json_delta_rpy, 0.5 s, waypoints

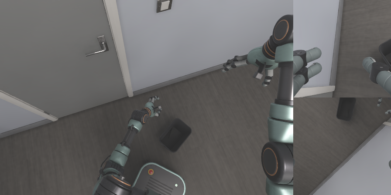R 623 7 1353, 0 0 -100, 0 100 0, 126, tips 0 -75 146, 12 74 147, -12 74 147. L 551 280 813, 68 -20 -70, -62 -68 -40, 56, tips 0 37 146, 12 -36 146, -12 -36 146. Camera 201 199 1943, 30 14 -94, 44 -90 1

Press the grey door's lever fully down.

{"right": {"position": {"x": 0.1, "y": 0.1, "z": 0.2}}, "left": {"position": {"x": 22.8, "y": 167.1, "z": 114.1}, "rotation": {"roll": 31.2, "pitch": 0.2, "yaw": 17.3}, "grip": 0.45, "thumb": {"thumb_x": 0.0, "thumb_y": -0.5, "thumb_z": -0.6}, "index": {"index_x": 0.0, "index_y": -0.6, "index_z": 0.0}, "middle": {"middle_x": 0.0, "middle_y": -0.6, "middle_z": 0.0}}}
